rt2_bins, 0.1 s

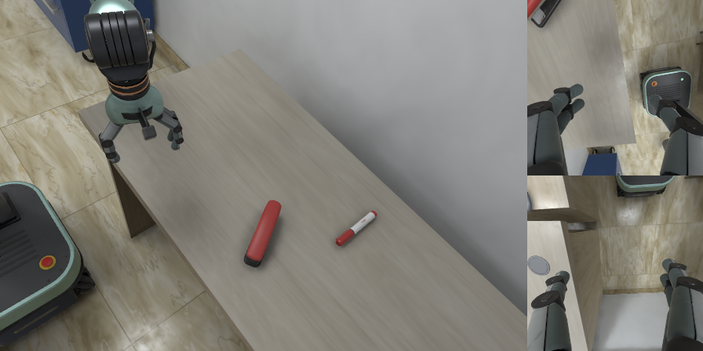R 545 -237 914, 0 0 -100, 0 100 0, 126, tips 0 -75 146, 12 74 147, -12 74 147. L 391 394 932, 4 5 -100, -25 -97 -6, 93, tips 0 57 146, 12 -52 147, -12 -52 147. Camera 803 208 1504, -34 47 -81, 64 75 17

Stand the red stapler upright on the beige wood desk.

0 128 128 128 128 128 128 0 128 128 128 128 128 128 128 128 128 142 137 123 132 126 117 89 128 127 128 128 125 128 128 125 128
